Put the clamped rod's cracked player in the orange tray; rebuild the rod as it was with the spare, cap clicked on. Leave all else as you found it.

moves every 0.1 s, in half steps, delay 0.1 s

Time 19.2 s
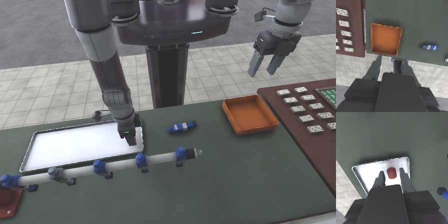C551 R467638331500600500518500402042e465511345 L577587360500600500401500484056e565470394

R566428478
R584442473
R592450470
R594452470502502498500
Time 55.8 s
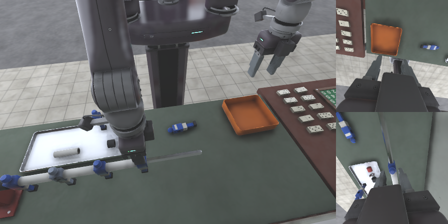C551 R483607299500600500516501401037e473501347 L577587360500600500401500484056e565470394

R500552502
R498536502
R498518502
hold
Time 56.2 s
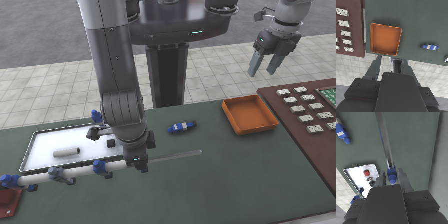C551 R482616299500600501516501401037e473507345 L577587360500600500401500484056e565470394

hold
R500500502500500500482
hold
hold
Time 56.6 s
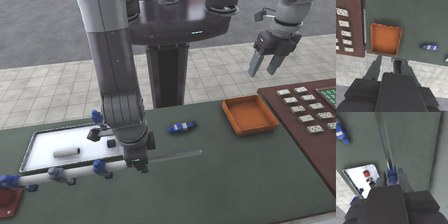C551 R482616299500600500516500401024e473507345 L577587360500600500401500484056e565470394

hold
hold
R500502502500500498493
R500502502500500498504
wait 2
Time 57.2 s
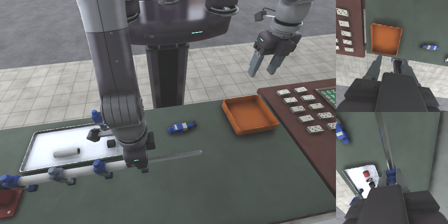C551 R482616299500600500516500401024e473507344 L577587360500600500401500484056e565470394

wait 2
R514500505
R530500506
R555500510
R577500513
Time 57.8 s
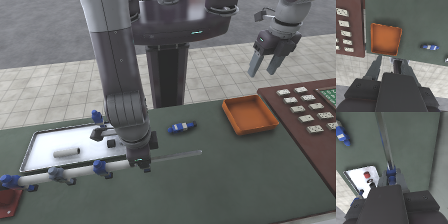C551 R486616299500600501516501401024e477507345 L577587360500600500401500484056e565470394

R589500516
R591500516
R593500516
R593500516
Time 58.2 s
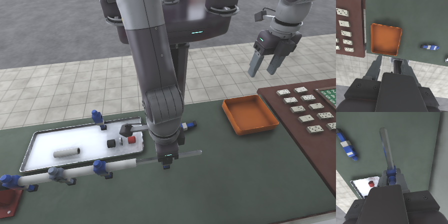C551 R502616302500600501516501401024e485508347 L577587360500600500401500484056e565470394

R593500516
R593500516
R591500516
R587500518
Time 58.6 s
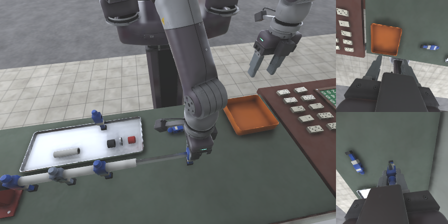C551 R522616305499600501516501401024e496512350 L577587360500600500401500484056e565470394

R570496531
R545490549
R501482570
R458478583
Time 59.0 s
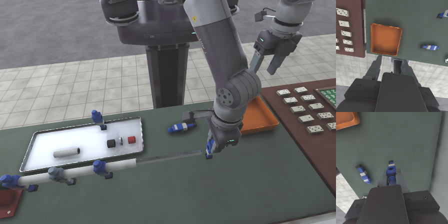C551 R537615313500600500516500401024e504510356 L577587360500600500401500484056e565470394

R423484575
R400492560
R387498547
R383500540
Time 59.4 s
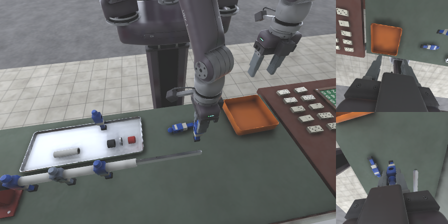C551 R521612327501600500516500401024e495496361 L577587360500600500401500484056e565470394

R383502538
R383502538
R383502538500498502500
R383502538e436476496 Le500500502
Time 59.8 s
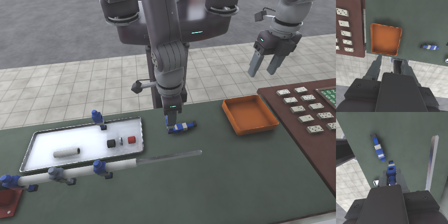C551 R497611335501600500516500401024e482490362 L577587360500600500401500484056e565470394

R383502538
R381502538
R381504540
R383504538
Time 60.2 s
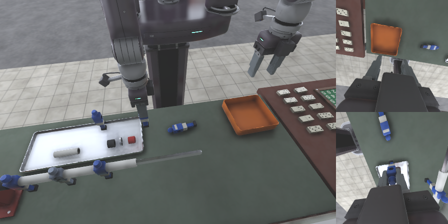C551 R474611342501600500517500401024e467487362 L577587360500600500401500484056e565470394

R387514537
R394530533
R420554521500500504500
R451568511
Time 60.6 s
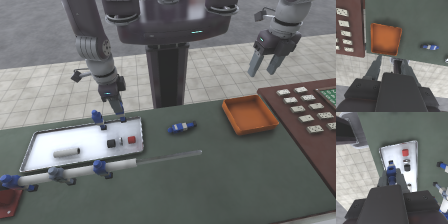C551 R452615348501600500517500401024e452491361 L577587360500600500401500484056e565470394

R476560504e478554474 Le498500500
R490540503e487538489
R496520502e494518498
Re498506502 Le502498498
